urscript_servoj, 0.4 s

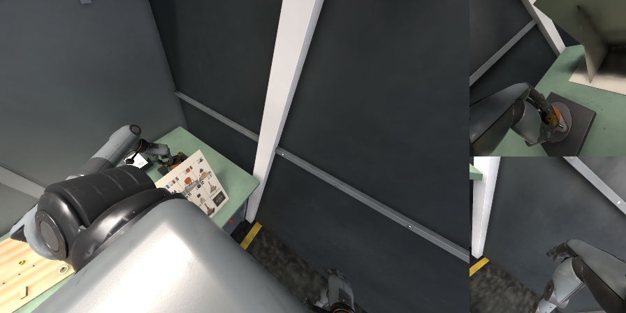R joints -47 17 -27 123 -22 -39 30, 292 -198 834, 1 1 -100, 100 0 1, 96, tips 17 -13 122, 29 106 123, 6 107 125, -18 107 121. L joints -37 44 35 91 91 -68 -69, 245 618 900, 0 0 -100, -90 43 0, 6, tips 13 -31 123, 25 -62 125, 6 -44 65, -13 -41 58. Torso joints 795. Base. Head 40 52. Camera 108 49 1544, 48 40 -78, 64 -77 0
servoj([-0.8207, 0.2900, -0.4789, 2.1425, -0.3782, -0.6827, 0.5151]) # right
rq_move(0) # right
set_thumb([0.017, -0.013, 0.122]) # right
set_index([0.029, 0.106, 0.123]) # right
set_middle([0.006, 0.107, 0.125]) # right
set_ring([-0.018, 0.107, 0.121]) # right
servoj([-0.6428, 0.7738, 0.6186, 1.5805, 1.5905, -1.1808, -1.2119]) # left
rq_move(240) # left
set_thumb([0.013, -0.031, 0.123]) # left
set_index([0.025, -0.062, 0.125]) # left
set_middle([0.006, -0.044, 0.065]) # left
set_ring([-0.013, -0.041, 0.058]) # left
set_torso([0.795])
set_base([0.000, 0.000, 0.0000])
set_head([0.6984, 0.9002])

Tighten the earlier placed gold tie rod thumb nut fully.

servoj([-0.8218, 0.2900, -0.4789, 2.1426, -0.3789, -0.6815, 0.5153]) # right
set_index([0.029, 0.106, 0.124]) # right
servoj([-0.5804, 0.8390, 0.5927, 1.4823, 1.6511, -1.3168, -1.4230]) # left
rq_move(255) # left
set_thumb([0.022, -0.061, 0.109]) # left
set_index([0.022, -0.030, 0.108]) # left
set_middle([0.006, -0.045, 0.063]) # left
set_ring([-0.013, -0.042, 0.057]) # left
set_base([0.000, 0.000, 0.0003])
